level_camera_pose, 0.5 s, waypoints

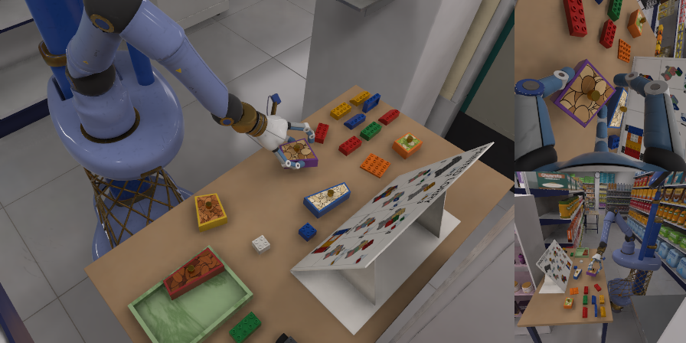R 120 789 712, 75 65 14, 47 -37 -80, 68, tips 0 -50 146, 27 15 144, -37 26 147. Base. Camera 873, 0 78 62, 100 0 0
R530697428575565514547463420068t500500500i500500500m500500500 B500500500

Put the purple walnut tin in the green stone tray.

R517689403575565490520463409054t500511499i499500500m509485497
